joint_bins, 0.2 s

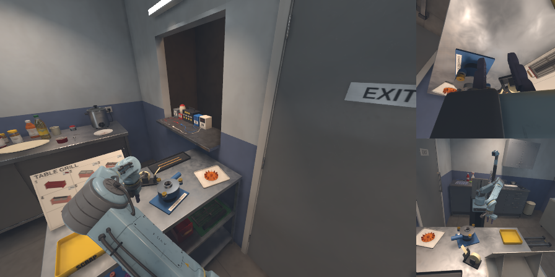R joints -32 52 -51 83 21 77 172, 646 35 1030, 0 0 -100, 66 75 1, 35. Torso joints 589. Base. Head -41 25. Camera 10 123 1611, 69 -60 -42, -66 -75 0

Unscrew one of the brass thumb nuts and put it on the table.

128 128 128 128 128 128 128 126 128 128 87 128 128 128
